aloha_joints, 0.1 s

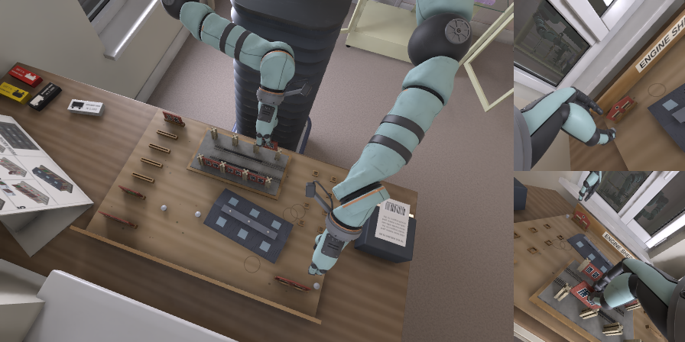R joints 39 8 -69 85 28 -94 114, 407 66 115, 3 9 -99, 100 -6 3, 0, tips 13 30 104, 18 41 105, 4 42 105. L joints 61 29 -66 35 70 -40 37, 662 254 147, 0 0 -100, -100 0 0, 20, tips 13 -17 104, 13 -62 106, 6 -36 62. Torso joints 385. Base. Camera 770 132 758, -39 -9 -92, -33 94 4
[1.062, 0.505, -1.158, 0.606, 1.226, -0.697, 0.645, 0.25, 0.013, -0.017, 0.104, 0.013, -0.062, 0.106, 0.006, -0.036, 0.062, 0.683, 0.136, -1.203, 1.486, 0.489, -1.645, 1.995, 0.00, 0.013, 0.030, 0.104, 0.018, 0.041, 0.105, 0.004, 0.042, 0.105, 0.385, 0.000, 0.000, 0.000]

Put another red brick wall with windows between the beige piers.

[1.062, 0.505, -1.158, 0.606, 1.227, -0.697, 0.644, 0.26, 0.013, -0.016, 0.104, 0.013, -0.062, 0.106, 0.006, -0.037, 0.062, 0.686, 0.125, -1.210, 1.468, 0.487, -1.648, 1.990, 0.00, 0.015, 0.044, 0.100, 0.017, 0.035, 0.103, 0.004, 0.039, 0.103, 0.385, 0.000, 0.000, 0.000]
